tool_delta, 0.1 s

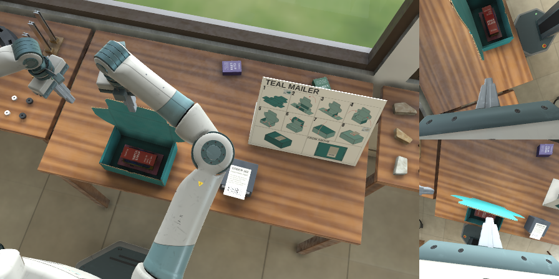R -243 1032 520, -1 100 -1, 99 1 -13, 0. L -488 1138 606, 11 99 -3, -44 2 -90, 0. Base. Camera 1368, 0 93 37, 100 0 0

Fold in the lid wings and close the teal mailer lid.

R520507494499501517501 L500500500500500500500 B500500500
